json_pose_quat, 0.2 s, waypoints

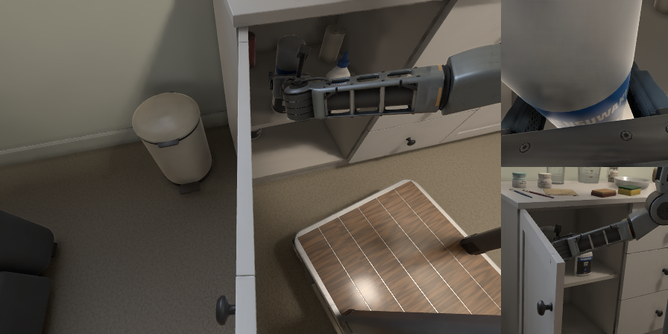R 728 161 107, 84 -37 -41, -40 -92 0, 76. Camera 241 504 554, 47 -22 -85, -43 -90 -1
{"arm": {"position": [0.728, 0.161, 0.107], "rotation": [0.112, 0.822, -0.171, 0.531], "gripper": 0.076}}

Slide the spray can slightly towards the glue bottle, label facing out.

{"arm": {"position": [0.727, 0.161, 0.101], "gripper": 0.071}}
